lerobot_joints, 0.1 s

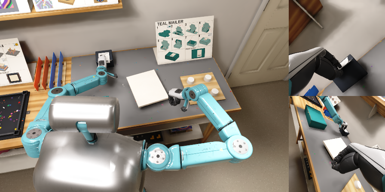R joints 112 82 -95 119 103 -58 -15, 452 -301 968, 0 0 -100, 64 77 0, 0, tips 14 42 123, 21 51 125, 4 52 125. L joints 81 16 -88 57 -10 -58 99, 792 187 884, 64 20 -74, -71 -22 -67, 5, tips 15 -35 124, 21 -54 125, 4 -56 125. Torso joints 231. Base. Camera -162 -225 1887, 57 8 -82, 13 -99 0
{"right_j1.pos": 112.3, "right_j2.pos": 82.2, "right_j3.pos": -95.2, "right_j4.pos": 119.2, "right_j5.pos": 103.3, "right_j6.pos": -58.2, "right_j7.pos": -15.2, "right_grip.pos": 0, "right_thumb_x.pos": 14.2, "right_thumb_y.pos": 41.8, "right_thumb_z.pos": 123.5, "right_index_x.pos": 21.4, "right_index_y.pos": 51.3, "right_index_z.pos": 125.3, "right_middle_x.pos": 3.8, "right_middle_y.pos": 51.9, "right_middle_z.pos": 124.9, "left_j1.pos": 81.4, "left_j2.pos": 16.1, "left_j3.pos": -88.1, "left_j4.pos": 56.6, "left_j5.pos": -9.7, "left_j6.pos": -58.0, "left_j7.pos": 99.2, "left_grip.pos": 5, "left_thumb_x.pos": 15.3, "left_thumb_y.pos": -34.9, "left_thumb_z.pos": 123.8, "left_index_x.pos": 20.7, "left_index_y.pos": -54.2, "left_index_z.pos": 125.4, "left_middle_x.pos": 4.1, "left_middle_y.pos": -56.0, "left_middle_z.pos": 125.3, "t1.pos": 231.2, "forward.pos": 0.0, "left.pos": 0.0, "turn_left.pos": 0.0}

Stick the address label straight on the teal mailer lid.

{"right_j1.pos": 112.3, "right_j2.pos": 82.1, "right_j3.pos": -95.2, "right_j4.pos": 119.2, "right_j5.pos": 103.3, "right_j6.pos": -58.2, "right_j7.pos": -15.2, "right_grip.pos": 0, "right_thumb_x.pos": 14.5, "right_thumb_y.pos": 44.1, "right_thumb_z.pos": 122.9, "right_index_x.pos": 21.2, "right_index_y.pos": 48.6, "right_index_z.pos": 125.0, "right_middle_x.pos": 3.8, "right_middle_y.pos": 51.4, "right_middle_z.pos": 125.3, "left_j1.pos": 81.4, "left_j2.pos": 16.5, "left_j3.pos": -88.2, "left_j4.pos": 57.3, "left_j5.pos": -11.3, "left_j6.pos": -58.6, "left_j7.pos": 100.0, "left_grip.pos": 0, "left_thumb_x.pos": 15.2, "left_thumb_y.pos": -39.3, "left_thumb_z.pos": 122.9, "left_index_x.pos": 20.4, "left_index_y.pos": -50.8, "left_index_z.pos": 124.2, "left_middle_x.pos": 4.2, "left_middle_y.pos": -52.9, "left_middle_z.pos": 124.1, "t1.pos": 231.1, "forward.pos": -0.3, "left.pos": 0.2, "turn_left.pos": 0.0}
